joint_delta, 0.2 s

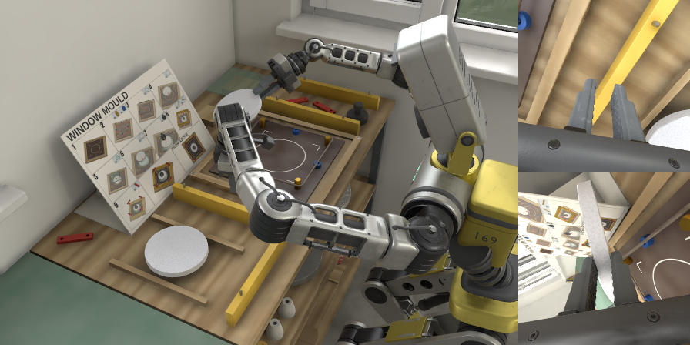R joints 89 50 -77 72 -55 51 49, 631 -202 928, 50 73 -46, -31 -35 -88, 17. L joints 106 28 -94 75 -76 95 -116, 521 138 882, 1 -5 -100, -28 96 -5, 18. Torso joints 218. Base. Camera -17 1005 1773, 37 -67 -64, -89 -46 -2

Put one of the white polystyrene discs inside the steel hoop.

R421511571498613607310498 B500500500
